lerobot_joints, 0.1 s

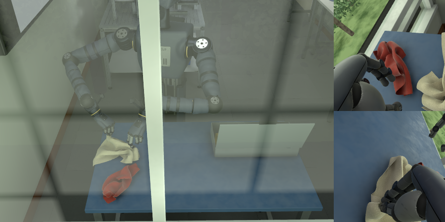R joints 56 59 -82 105 95 -45 -48, 438 -186 72, 0 0 -100, 16 99 0, 0, tips 16 39 125, 19 51 126, 5 40 122, -10 43 56, -22 42 51. L joints 60 26 -77 105 32 -77 60, 531 13 140, 0 0 -100, -96 29 1, 36, tips 15 -21 124, 23 -72 125, 6 -72 125, -10 -40 66, -22 -39 59. Torso joints 761. Base. Camera 1652 571 1272, -75 -26 -60, -32 95 -2
{"right_j1.pos": 56.2, "right_j2.pos": 59.4, "right_j3.pos": -82.5, "right_j4.pos": 105.1, "right_j5.pos": 95.5, "right_j6.pos": -45.1, "right_j7.pos": -48.1, "right_grip.pos": 0, "right_thumb_x.pos": 15.5, "right_thumb_y.pos": 39.4, "right_thumb_z.pos": 125.3, "right_index_x.pos": 19.3, "right_index_y.pos": 51.0, "right_index_z.pos": 125.7, "right_middle_x.pos": 5.3, "right_middle_y.pos": 40.4, "right_middle_z.pos": 122.0, "right_ring_x.pos": -10.3, "right_ring_y.pos": 43.3, "right_ring_z.pos": 56.0, "right_little_x.pos": -22.0, "right_little_y.pos": 41.7, "right_little_z.pos": 50.6, "left_j1.pos": 59.8, "left_j2.pos": 25.8, "left_j3.pos": -76.5, "left_j4.pos": 105.0, "left_j5.pos": 32.4, "left_j6.pos": -76.6, "left_j7.pos": 59.5, "left_grip.pos": 37, "left_thumb_x.pos": 14.7, "left_thumb_y.pos": -21.4, "left_thumb_z.pos": 124.2, "left_index_x.pos": 23.4, "left_index_y.pos": -72.4, "left_index_z.pos": 124.9, "left_middle_x.pos": 6.3, "left_middle_y.pos": -72.3, "left_middle_z.pos": 125.3, "left_ring_x.pos": -9.7, "left_ring_y.pos": -40.5, "left_ring_z.pos": 65.7, "left_little_x.pos": -21.5, "left_little_y.pos": -38.9, "left_little_z.pos": 59.4, "t1.pos": 761.2, "forward.pos": 0.0, "left.pos": 0.0, "turn_left.pos": 0.0}

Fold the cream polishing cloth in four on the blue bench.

{"right_j1.pos": 56.8, "right_j2.pos": 62.2, "right_j3.pos": -84.5, "right_j4.pos": 108.0, "right_j5.pos": 91.1, "right_j6.pos": -40.5, "right_j7.pos": -39.2, "right_grip.pos": 0, "right_thumb_x.pos": 18.8, "right_thumb_y.pos": 71.2, "right_thumb_z.pos": 110.6, "right_index_x.pos": 19.3, "right_index_y.pos": 34.0, "right_index_z.pos": 118.7, "right_middle_x.pos": 4.2, "right_middle_y.pos": 34.0, "right_middle_z.pos": 117.3, "right_ring_x.pos": -10.4, "right_ring_y.pos": 43.5, "right_ring_z.pos": 56.0, "right_little_x.pos": -21.4, "right_little_y.pos": 41.3, "right_little_z.pos": 51.2, "left_j1.pos": 59.9, "left_j2.pos": 24.5, "left_j3.pos": -76.5, "left_j4.pos": 102.6, "left_j5.pos": 32.1, "left_j6.pos": -76.0, "left_j7.pos": 59.4, "left_grip.pos": 37, "left_thumb_x.pos": 14.9, "left_thumb_y.pos": -21.7, "left_thumb_z.pos": 124.3, "left_index_x.pos": 23.4, "left_index_y.pos": -72.6, "left_index_z.pos": 124.9, "left_middle_x.pos": 6.3, "left_middle_y.pos": -72.5, "left_middle_z.pos": 125.4, "left_ring_x.pos": -9.8, "left_ring_y.pos": -40.5, "left_ring_z.pos": 65.8, "left_little_x.pos": -21.4, "left_little_y.pos": -38.9, "left_little_z.pos": 59.5, "t1.pos": 762.0, "forward.pos": 0.0, "left.pos": 0.0, "turn_left.pos": 0.0}
